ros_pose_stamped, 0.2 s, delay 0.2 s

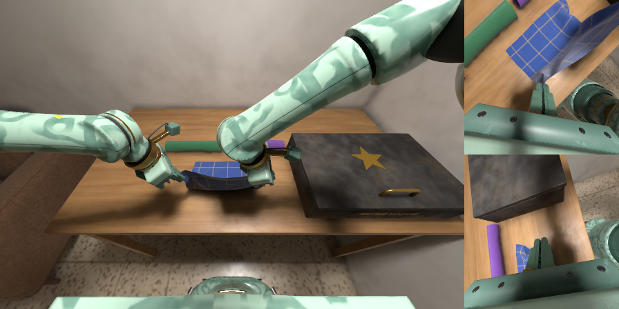R 409 -111 148, 15 -47 -87, -98 0 -17, 2. L 406 152 146, 19 -27 -94, -84 -54 -1, 2. Base. Head 0 50. Camera 168 0 529, 64 0 -77, 0 -100 0
right_pose: {position: {x: 0.4088, y: -0.1110, z: 0.1483}, orientation: {x: 0.668, y: -0.698, z: 0.232, w: 0.113}}
right_gripper: {position: 0.0017}
left_pose: {position: {x: 0.4059, y: 0.1522, z: 0.1462}, orientation: {x: 0.865, y: -0.472, z: 0.151, w: 0.076}}
left_gripper: {position: 0.0018}
base: {forward: 0.0000, left: 0.0000, turn_left: 0.000}
head: {pan: -0.001, tilt: 0.872}

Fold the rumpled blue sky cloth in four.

right_pose: {position: {x: 0.3947, y: -0.1110, z: 0.1372}, orientation: {x: 0.668, y: -0.698, z: 0.232, w: 0.113}}
right_gripper: {position: 0.0000}
left_pose: {position: {x: 0.3919, y: 0.1518, z: 0.1350}, orientation: {x: 0.865, y: -0.473, z: 0.151, w: 0.076}}
left_gripper: {position: 0.0014}
base: {forward: 0.0001, left: 0.0000, turn_left: 0.000}
head: {pan: -0.004, tilt: 0.872}
